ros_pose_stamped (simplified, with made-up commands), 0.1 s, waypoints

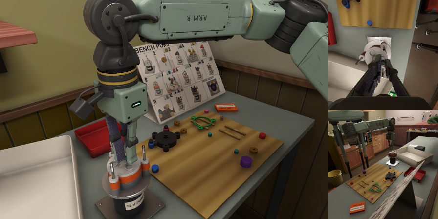R 554 296 954, 0 0 -100, -92 -40 0, 9. Base. Camera 200 349 1237, 83 -31 -47, -36 -93 -2
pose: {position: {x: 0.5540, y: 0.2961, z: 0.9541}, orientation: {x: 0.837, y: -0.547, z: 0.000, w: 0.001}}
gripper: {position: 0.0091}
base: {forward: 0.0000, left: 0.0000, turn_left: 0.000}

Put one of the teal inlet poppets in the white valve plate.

pose: {position: {x: 0.5540, y: 0.2961, z: 0.9526}, orientation: {x: 0.837, y: -0.547, z: -0.001, w: -0.002}}
gripper: {position: 0.0004}
base: {forward: 0.0003, left: 0.0006, turn_left: 0.001}
